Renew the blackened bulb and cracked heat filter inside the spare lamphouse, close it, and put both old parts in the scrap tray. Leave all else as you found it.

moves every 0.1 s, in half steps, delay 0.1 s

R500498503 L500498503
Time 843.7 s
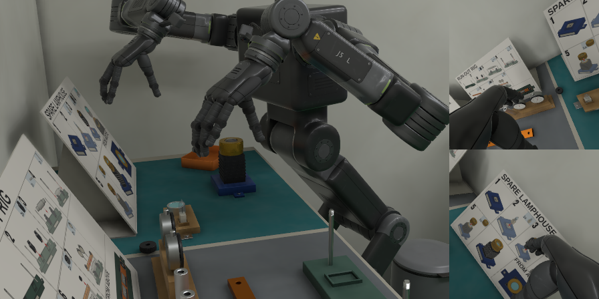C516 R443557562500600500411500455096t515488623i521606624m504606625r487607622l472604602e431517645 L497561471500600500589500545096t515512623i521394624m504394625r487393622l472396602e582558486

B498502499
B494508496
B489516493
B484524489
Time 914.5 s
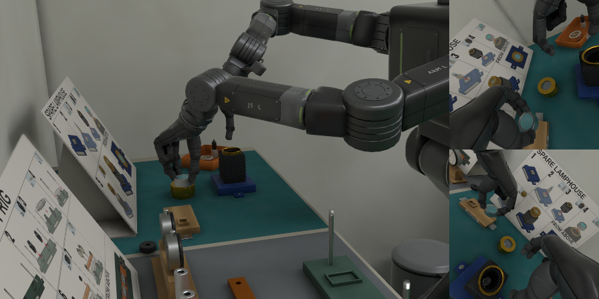C516 R486585565500600501407501463065t514507624i524587625m507587625r490541565l478540558e536520646 L474592523500600500572500431031t515477624i523431626m506430625r490457556l478458551e556551465

R417496553498464501500 L558458579
R422496549500466503500l501499501 L560462582e489482513
R430496544500468503500 L563468583e489482515
R449498532501476502500e494528495 L564478584
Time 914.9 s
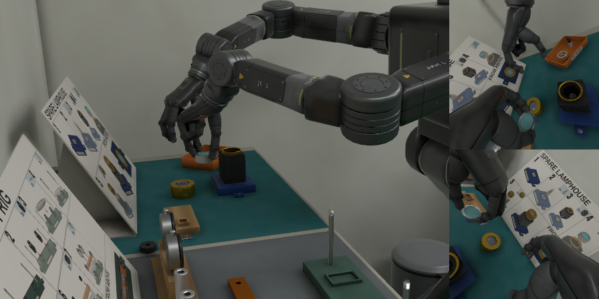C516 R470585576500600501419501442065t514507624i524587625m507587625r490540566l479539559e538523650 L485585539500600500572500431031t515477624i523431626m506430625r490457556l478458551e556548465

R470496520501486502500e498546501 L562490581t500488497i499507498
R488498511e501540504 L556496573
L546500560
L532506541
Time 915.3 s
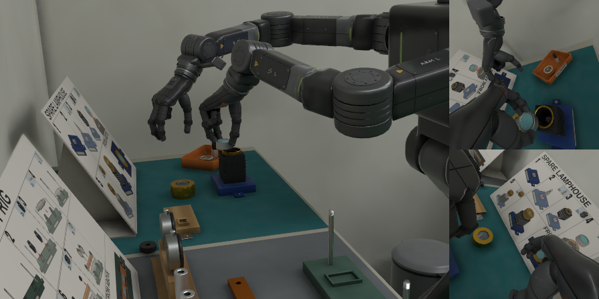C516 R464585580500600501424500435065t514507624i524587625m507587625r490540566l479539560e538529650 L496583554500600500572500431031t514477624i523432625m506430625r490457556l478458551e554547469

L518506521
hold
hold
L502498499
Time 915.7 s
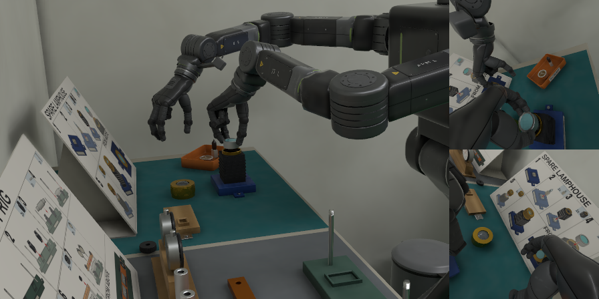C516 R464585580500600501424500435065t514507624i524587625m507587625r490540566l479539560e538530650 L499585558500600500572500431031t514477624i523432625m506430625r490457556l478458551e553548472

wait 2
L503498498
L503500498t502487497m500505498
L502504496i499508498
L501508494
L501510494
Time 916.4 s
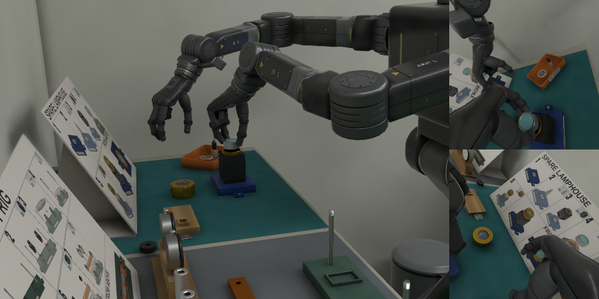C516 R464585580500600501424500435065t514507624i524587625m507587625r490540566l479539560e538530650 L499585558500600500572500431031t514477624i523432625m506430625r490457556l478458551e553548472

L502510496
L503510498
L503510498
hold
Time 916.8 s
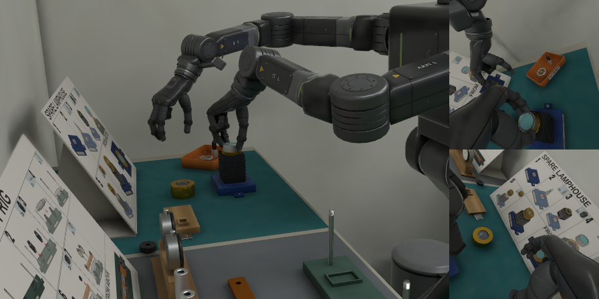C516 R464585580500600501424500435065t514507624i524587625m507587625r490540566l479539560e538530650 L499587558500600500572500431031t515477624i523432625m506430625r490457556l478458551e553549472

hold
Lt501488497i499507498m500504499
Lt500495499i500503499m500502500
Lt500501500i500499500m500499500
L503498498
L504484495t500501500i500498500m500498500
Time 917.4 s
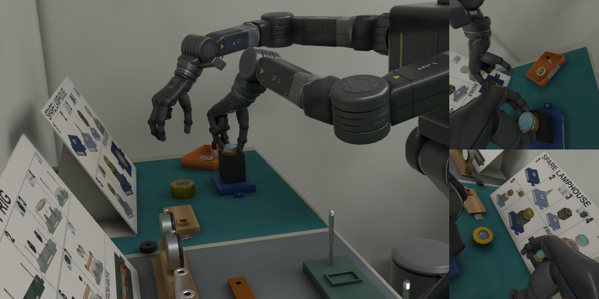C516 R464585580500600501424500435065t514507624i524587625m507587625r490540566l479539560e538530650 L499588558500600500572500431033t515478624i523431625m506430625r490457556l478458551e553550472

L505468486t500502500i500498500m500497500
L508460467t500504500i500496500m500496500
R504496495 L513466443i500495500m500496500r500502503l500502504
R504504482500498500500 L520472419r500503504l500501503
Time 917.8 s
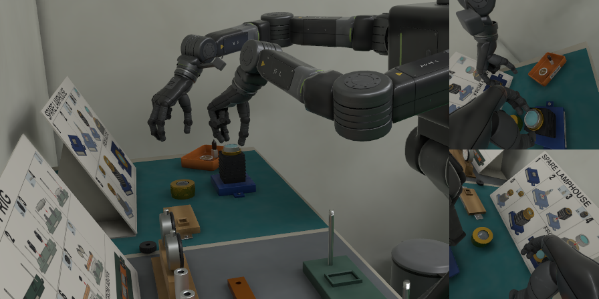C516 R464585580500600501424500435065t514507624i524587625m507587625r490540566l479539560e538530650 L500583554500600500572500431040t515481624i523427625m506426625r490457556l478458551e554548469

R507514462e486502478 L521476400r500501505l501502506
R512528442500498500500e481502467 L523480392r500501503l501501503e546488417
R517536425 L524480391l500500502
R521540413 L524478391r500500502l500500502
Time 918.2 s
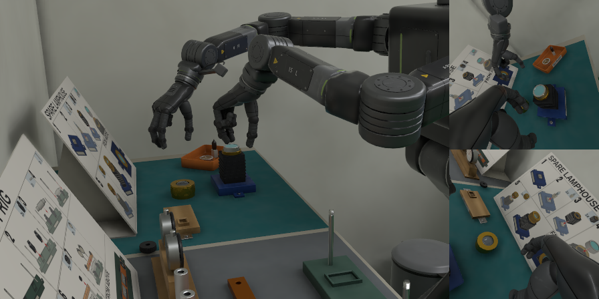C516 R465589572500600501425500434065t514507624i524587625m507587625r490540566l479539560e536530647 L504579535500600500572500431043t515483624i523424625m506424625r490460562l479461556e561547454

R521544410 L526480390r500500502
R519542414 L524480391r500500502
R518538423 L525478392r500500502l500500502
R514526441 L523480396r500500502
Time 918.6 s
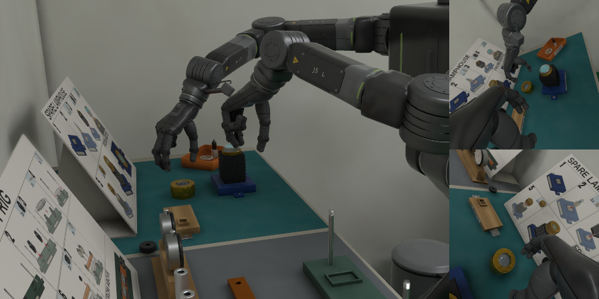C516 R468598555500600501425501434065t514507624i524587625m507587625r490540566l479539560e531533636 L508575513499600500572501431044t515483624i523424625m506424625r490460564l478461558e573545439

R510518460 L520482406r500500502
R506506481 L517486428
R504502495 L512490452
L506492478
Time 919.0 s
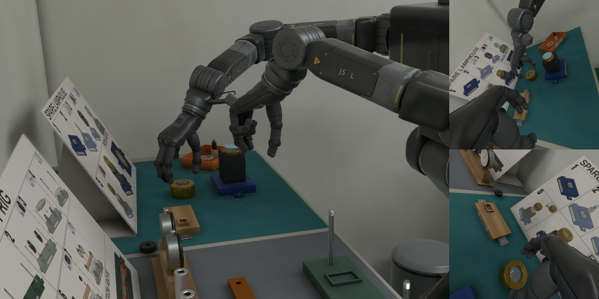C516 R470601547500600501425500434065t514507624i524587625m507587625r490540566l479539560e528535629 L512572496500600500572501431044t515483624i523424625m506424625r490460566l478460560e584544430

L502496493
hold
hold
hold
hold
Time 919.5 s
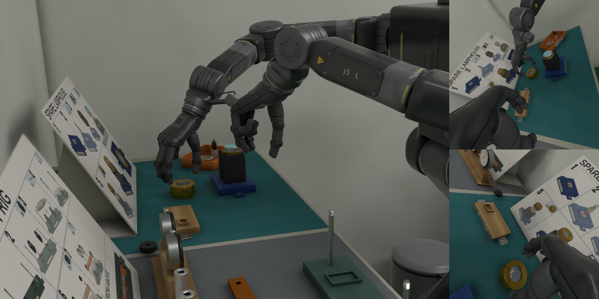C516 R470601548500600501425500434065t514507624i524587625m507587625r490540566l479539560e528536629 L512572493500600500572500431044t515483624i523424625m506424625r490460566l478460560e586544429

hold
L501498504e498494501
Le497490500
hold
hold
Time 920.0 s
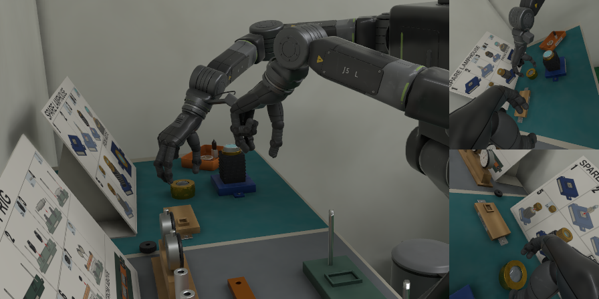C516 R470602548500600501425500434065t514507624i524587625m507587625r490540566l479539560e528535629 L512572494500600500572500431044t515483624i523424625m506424625r490460566l478460560e586543429

hold
hold
R504510502
R502522503
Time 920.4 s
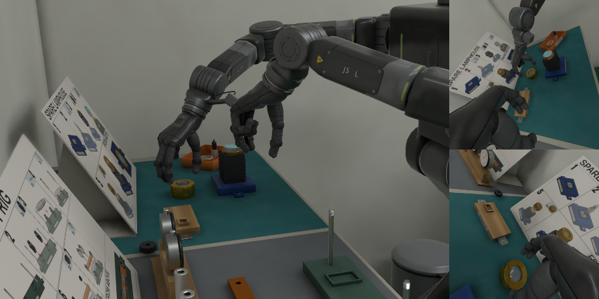C516 R470601548500600501425500434065t514507624i524587625m507587625r490540566l479539560e528536629 L512572494500600500572500431044t515483624i523424625m506424625r490460566l478460560e586542428

R502532503
R500530503t501504500i500497500m499497500
R500526503497500500500t501506500i500495500m499495500
R502520503
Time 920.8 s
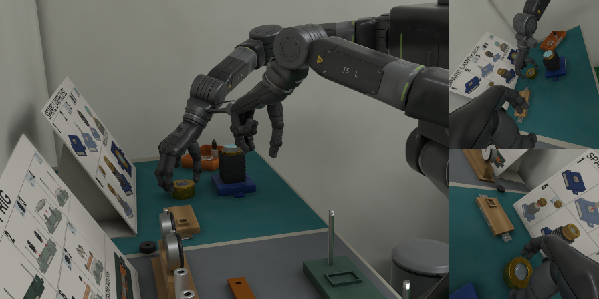C516 R470607548500600501425500434062t515508624i524585625m506586625r490540566l479539560e528538629 L512572494500600500572500431044t515483624i523424625m506424625r490460566l478460560e586542428

Rt500505500i500495500m500495500
Rt500504500i500495500m500495500
R501498502t500504500i500495500m500495500
Rt500499500i500499500m501500500
Rt500506500i500497500m500497500r500500499l500500499
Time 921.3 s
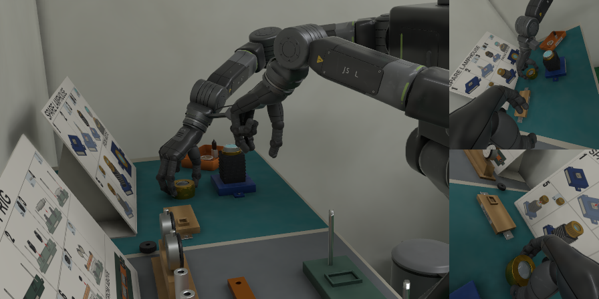C516 R470610548500600500425500434051t515513624i524579626m506580626r490540566l479539560e528540629 L512572494500600500572500431044t515483624i523424625m506424625r490460566l478460560e586542428

Rt500514499i499495500m500494499r500500497l500500497
Rt501519498i499492499m500492498l501500497
Rm500492498r500500497
Rt501518497i499490499m500490498r500500497l501501497
hold
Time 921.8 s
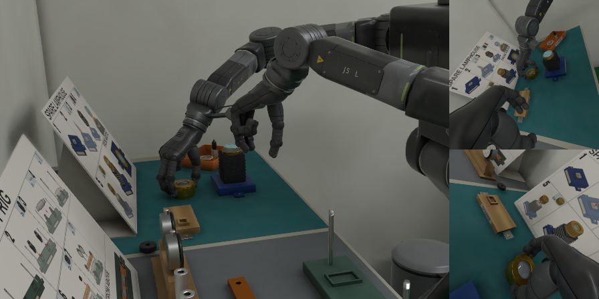C516 R470610548500600500425500434049t515515625i524579626m506580625r490540563l479539557e528540629 L512572494500600500572500431044t515483624i523424625m506424625r490460566l478460560e586542428

Rr500500497l500500498
Rr500500497l500500498
hold
hold
Rr500501498l500501498
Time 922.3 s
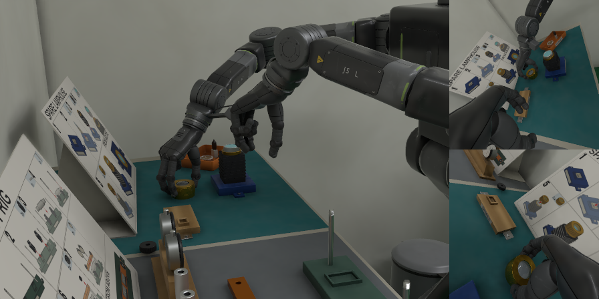C516 R470610548500600500425500434049t515515625i524578626m506579625r490540559l479540553e528540629 L512572494500600500572500431044t515483624i523424625m506424625r490460566l478460560e586542428

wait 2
R505478504r499501499l500501499
R512454506
R518420507500502500500e504450519
R526398508500504500500r500502499e506444525 L504496502
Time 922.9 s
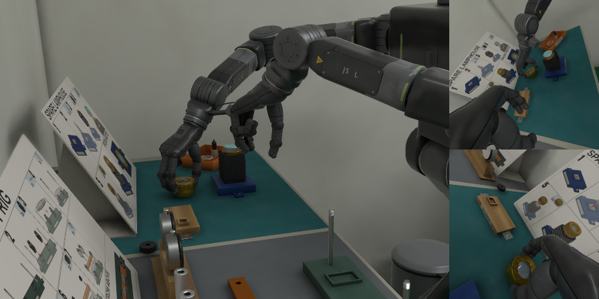C516 R470607549500600500425500434049t515515625i524578626m506579625r490541556l478541551e529538630 L511572494500600500572500431044t515483624i523424625m506424625r490460566l478460560e586542428

R531390509e509440526
R537398513500502500500e512450531
R537418513500502500500
R543448515
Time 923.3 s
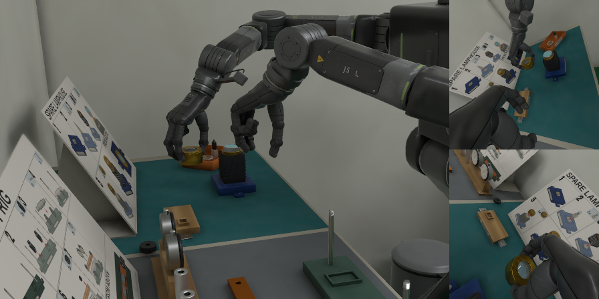C516 R476587550500600500423500436049t515515625i524578626m506579625r490543556l478542551e531527636 L512571494500600500572500431044t515483624i523424625m506424625r490460566l478460560e586542428

R559470519500502500500
R575482525500502500500
R584492527
R579498527502502499500
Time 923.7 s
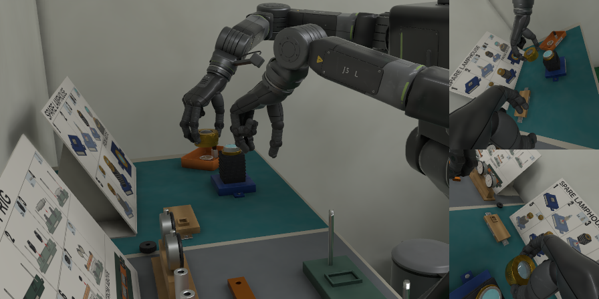C516 R487580554500600500422499437049t515515625i524578626m506579625r490543556l478542551e534523643 L512572494500600500572500431044t515483624i523424625m506424625r490460566l478460560e586542428

R557506520
R535510511
R515510504
hold
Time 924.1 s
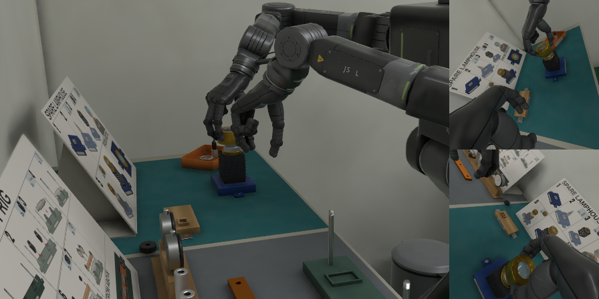C516 R499581558500600500422500438049t515515625i524578626m506579625r490543556l478542551e538524649 L512572494500600500572500431044t515483624i523424625m506424625r490460566l478460560e586542428

hold
R503494500
hold
hold
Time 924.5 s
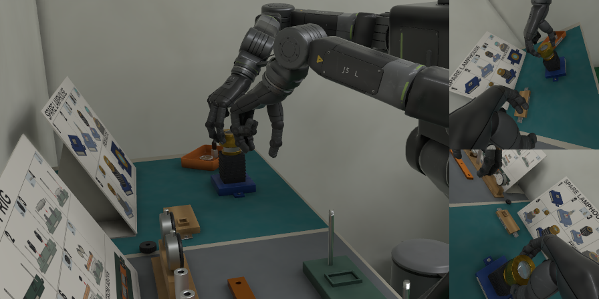C516 R499582558500600500422500438049t515515625i524578626m506579625r490543556l478542551e538524649 L512572494500600500572500431044t515483624i523424625m506424625r490460566l478460560e586542428

R503504500
R501510502
R501514502
R501512502498502501500
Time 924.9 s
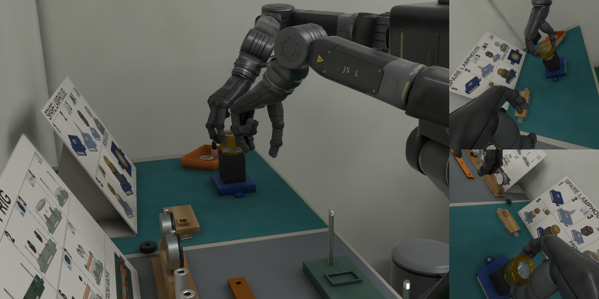C516 R499583558500600501422501437049t515515625i524578626m506579625r490543556l478542551e537525649 L512572494500600500572500431044t515483624i523424625m506424625r490460566l478460560e586542428

R503514500
R503512500
R503506500
hold
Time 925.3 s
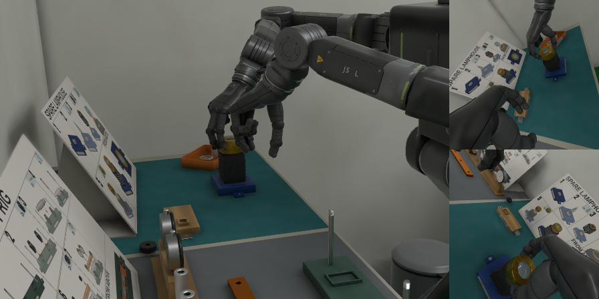C516 R499587558500600500421500438049t515515625i524578626m506579626r490543556l478542551e537527649 L512572494500600500572500431044t515483624i523424625m506424625r490460566l478460560e586542428

hold
R501498502500522500500
R501498502500548500500e487494475
R503498500500578500500
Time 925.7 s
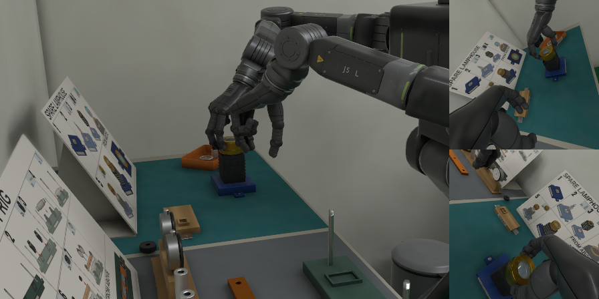C516 R499587558500600500416500445049t515515625i524578626m506579626r490543556l478542551e537527649 L512572494500600500572500431044t515483624i523424625m506424625r490460566l478460560e586542428

R503498500500600500500
R503500500500614500500
R503500500500620500500
R503500500502622499500e468500385
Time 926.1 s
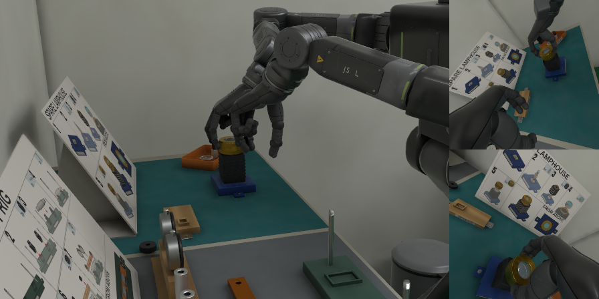C516 R499587558500600499401500510049t515515625i524578626m506579625r490543556l478542551e531526637 L512572494500600500572500431044t515483624i523424625m506424625r490460566l478460560e586542428

R503500500502622499500e478472385
R503500500502620499500e489444384
R504500502502620499500e501432390 Le500500500
R504498502500622497500e506454404
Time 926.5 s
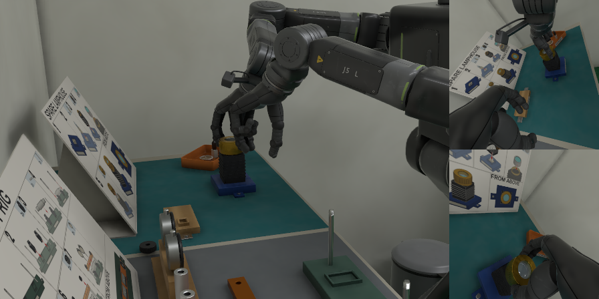C516 R499587558499600499440500580049t515515624i524578626m506579625r490543556l478542551e526522615 L512572494500600500572500431044t515483624i523424625m506424625r490460566l478460560e586542428

R504498502499622498500e505482419
R503500500499620498500
R503498500500618500500
R504500502499618498500
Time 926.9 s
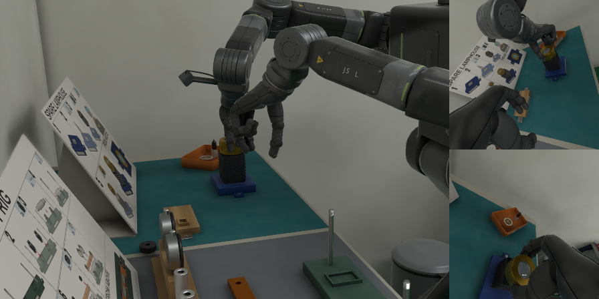C516 R499587558500600500518500598049t515515624i524578626m506579625r490543556l478542551e527517600 L512572494500600500572500431044t515483624i523424625m506424625r490460566l478460560e586542428

R503500500497618500500e495532494
R501500502498620501500
R501500502500620500500
R504500502499620498500
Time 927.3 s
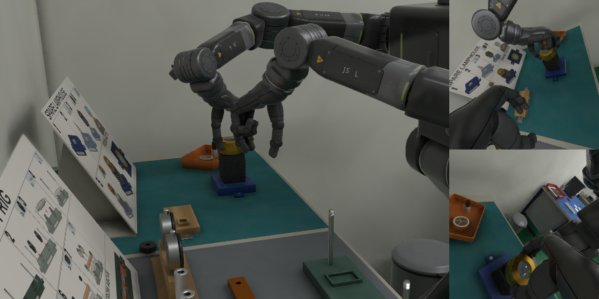C516 R499587558499600500584500554049t516515625i524578626m506579625r490543556l478542551e526523598 L512572494500600500572500431044t515483624i523424625m506424625r490460566l478460560e586542428

R504500502497620500500
R502500503498618501500
R501500502498618501500
R501498502498620501500
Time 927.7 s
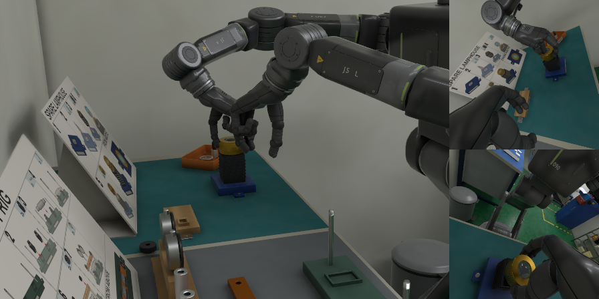C516 R499587558500600500597500476049t516515624i524578626m506579625r490543556l478542551e526526611 L512572494500600500572500431044t515483624i523424625m506424625r490460566l478460560e586542428

R501498502498614501500
R503498500497594500500
R503498500497570500500
R503498500497540500500
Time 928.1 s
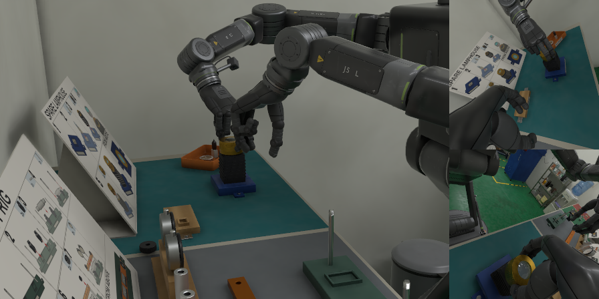C516 R499587558500600500558500418049t515515624i524578626m506579625r490543556l478542551e530524632 L512572494500600500572500431044t515483624i523424625m506424625r490460566l478460560e586542428

hold
R502498499500502500500
L503498500
hold
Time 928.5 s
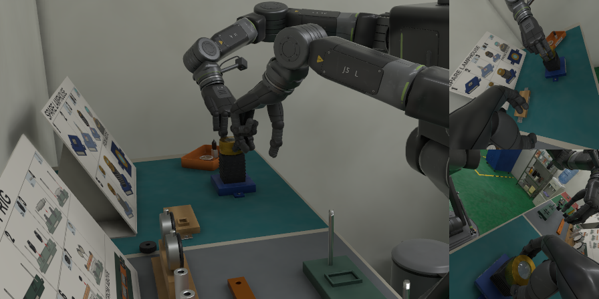C516 R499587558500600500548500412049t515514624i524578626m506579625r490543556l478542551e531523637 L512572494500600500572500431044t515483624i523424625m506424625r490460566l478460560e586542428

R503500500t501510499i499496499m500496499
Rt500501500i500500501m500499500
Rt500499500i500501500m500501500
Rt500499500i500502500m500502500
R501500502500488500500t500499500i500502500m500503500
R501500502500468500500t500498500i500503500m500503500
R500498500500438500500t500495500i500506500m500505500r500499504l500499503
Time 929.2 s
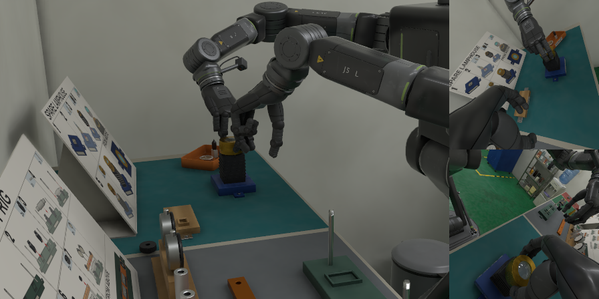C516 R499587558500600500550500413054t515512624i524580626m506581626r490543556l478542551e531524636 L512572494500600500572500431044t515483624i523424625m506424625r490460566l478460560e586542428

R502498499501410502500t500496500m500503500
R502498499501390502500t500498500r500498507l501498506
R503498500501382502500l500499503
R503498500500380500500r500501503
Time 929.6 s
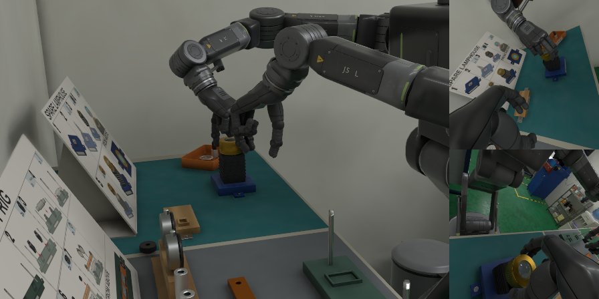C516 R499588558499600500588500452062t515508625i524586626m506585626r490542560l478540554e527527622 L512572494500600500572500431044t515483624i523424625m506424625r490460566l478460560e586542428

R503498500503380500500i500499500r500500502l500500502
R501496502503380500500r500500502e503488413
R501496502503378500500r500499503e508470430
R502496503501378502500r500499501l501500502e509454451
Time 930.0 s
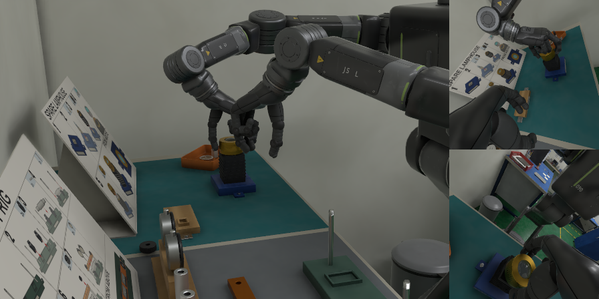C516 R499588557500600499595500531062t515508624i524585626m506585626r490541564l478539557e526527603 L512572494500600500572500431044t515483624i523424625m506424625r490460566l478460560e586542428

R502498503501380502500r500499501
R501496504501380502500
R501498504501380502500
R501496502501380502500
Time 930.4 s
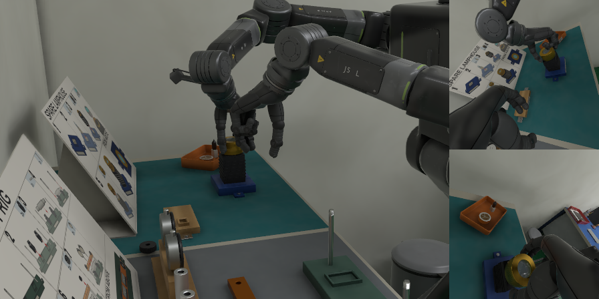C516 R499588558500600499542501591062t515508625i524585626m506585626r490540566l479539559e527519597 L512572494500600500572500431044t515483624i523424625m506424625r490460566l478460560e586542428

R501498502501382502500
R502498503500382500500e509456546
R502498503500382500500e507468564
R502496503500382500500
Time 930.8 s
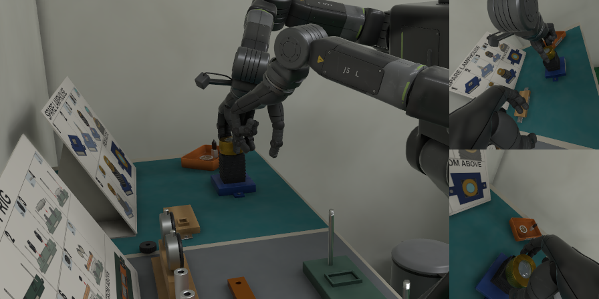C516 R499588558500600499462500592062t515508624i524585626m506585626r490540566l479539559e528511604 L512572494500600500572500431044t515483624i523424625m506424625r490460566l478460560e586542428

R503498500500380500500
R502498503500382500500
R502498503500382500500
R501498502498382501500
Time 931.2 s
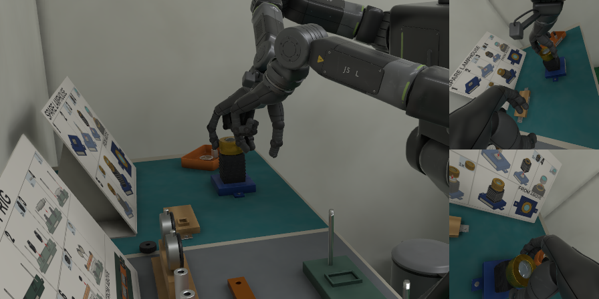C516 R499587558500600500406500535062t515508625i524585626m506585626r490540566l479539559e530507621 L512572494500600500572500431044t515483624i523424625m506424625r490460566l478460560e586542428

R501498502498382501500
R501498504498396501500t500505500i500497500m500495500e529506578
R500496503498418501500
R498496501498448501500i500497500m500495500
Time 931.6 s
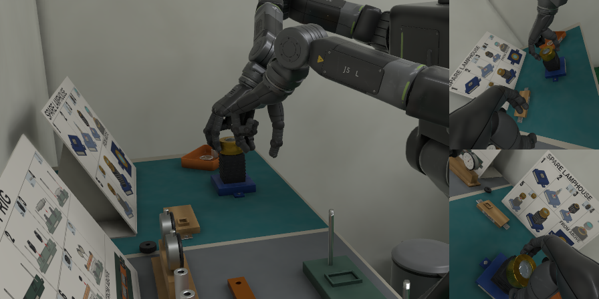C516 R500588558500600501409500458060t515509625i524584626m506584626r490540566l479539559e536508640 L512572494500600500572500431044t515483624i523424625m506424625r490460566l478460560e586542428

R500498500497474500500t500504500i500496500m500500499
Rt500504500i500496500m500501500
R501498502t500499500i500495500
R501498502500514500500t500501500i499499499m500499500
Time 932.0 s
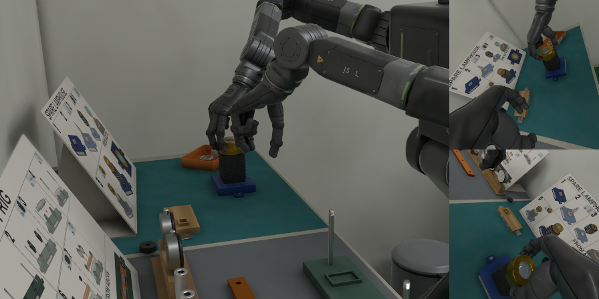C516 R499587558500600500422500437052t515513625i524580626m506581625r490540566l479539559e538508644 L512572494500600500572500431044t515483624i523424625m506424625r490460566l478460560e586542428

R501498502500534500500t500507499i499496499m500496499r500500499l500500499
R501498502500562500500t501514499i499493499m500493499r500500497l500500497
R501500502500590500500t501517497i499490499m500492498e476492436
R500498500500610500500r500500497
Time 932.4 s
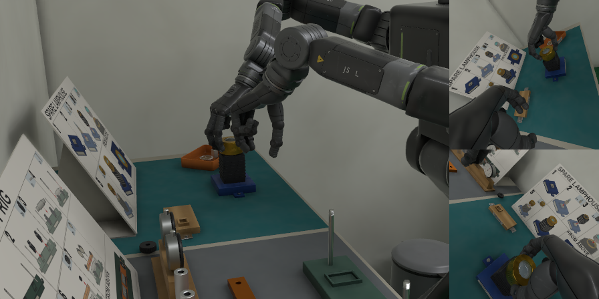C516 R499587558500600500411500455050t515515624i524579625m506580625r490540565l479539558e537509641 L512572494500600500572500431044t515483624i523424625m506424625r490460566l478460560e586542428

R500498500500620500500t501517497i499489498m500490498r500500497l501501498
R501498502500620500500i499489499l501501498
R501498502502620499500i499490499m500491499r500500497l501501498
R502498503502622499500r500500497l500500498e483518399
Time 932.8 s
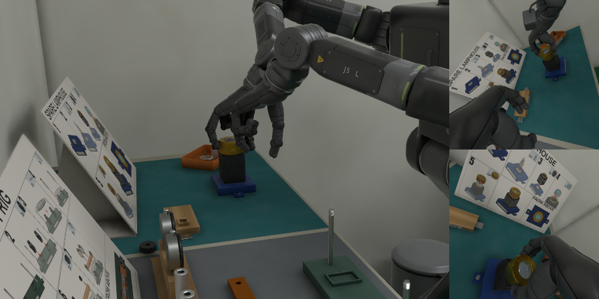C516 R499587558500600499405500530049t515515624i524578625m507579625r490540561l479540555e531508623 L512572494500600500572500431044t515483624i523424625m506424625r490460566l478460560e586542428

R502498503502620499500
R504498502500620500500r500501497l500500498
R503498500500620500500
R504500502499620498500
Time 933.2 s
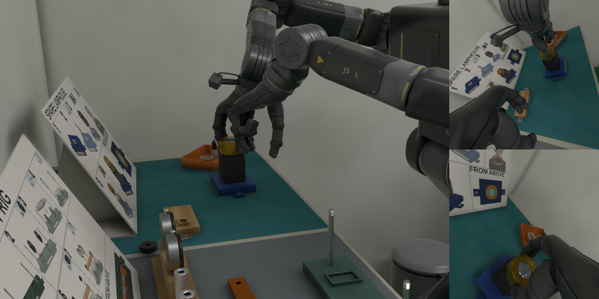C516 R499587558500600500458500591049t515515624i524578625m507579625r490540558l479540553e528513606 L512572494500600500572500431044t515483624i523424625m506424625r490460566l478460560e586542428

R502500503499620498500r499501499l500501499e499522454
R501500502500620500500
R503500500500618500500
R503500500498618501500r500502499
